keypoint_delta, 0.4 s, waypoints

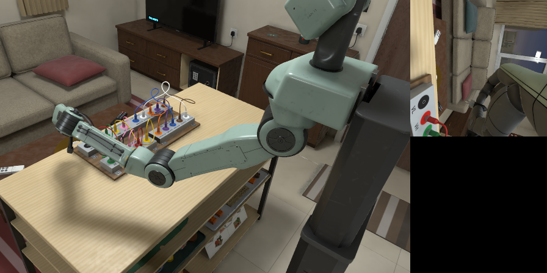R -440 754 1101, 28 54 79, -94 -4 35, 0, tips 24 42 128, 25 67 131, 8 54 76, -14 52 67. Base. Camera 931, 5 58 81, 100 -9 0

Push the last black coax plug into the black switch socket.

R499564485507480510508478511t501507497i501494497m500500500r500499500 B500500500
